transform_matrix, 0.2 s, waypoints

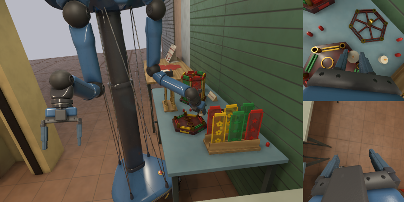R 424 -427 1097, 44 -27 -85, -18 -96 22, 94. L 278 402 859, -14 57 -81, 97 23 -1, 36. Base. Camera 995 -378 1447, -79 44 -42, 52 85 -9
right matrix: 0.878 -0.178 0.444 0.424 -0.056 -0.960 -0.274 -0.427 0.475 0.216 -0.853 1.097; gripper: 0.094
left matrix: -0.183 0.973 -0.143 0.278 0.789 0.233 0.569 0.402 0.586 -0.009 -0.810 0.859; gripper: 0.036
base: 0.000 0.000 0.000

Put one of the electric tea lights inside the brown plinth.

right matrix: 0.878 -0.177 0.444 0.424 -0.056 -0.960 -0.273 -0.426 0.475 0.215 -0.853 1.097
left matrix: -0.299 0.927 -0.226 0.237 0.756 0.374 0.536 0.372 0.582 -0.010 -0.813 0.862; gripper: 0.032
